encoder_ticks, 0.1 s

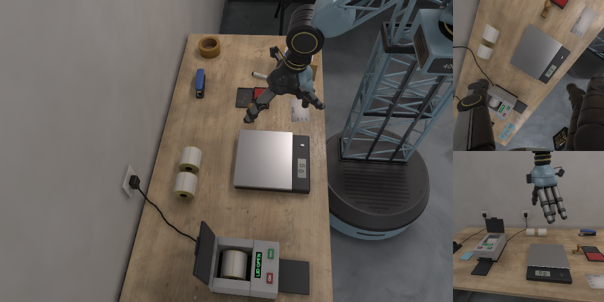R joints 20 36 -52 119 42 36 145, 328 -529 1129, -1 -16 -99, -46 88 -14, 152, tips 0 -93 176, 30 121 160, 0 90 178, -30 121 160. Torso joints 676. Camera 966 -555 1901, -53 -12 -84, -12 99 -7
2271,2453,1459,3402,2521,2455,3696,152,0,-93,176,30,121,160,0,90,178,-30,121,160,676

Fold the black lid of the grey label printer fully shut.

2249,2478,1478,3357,2511,2441,3676,152,0,-92,176,30,124,157,0,90,178,-30,124,157,676
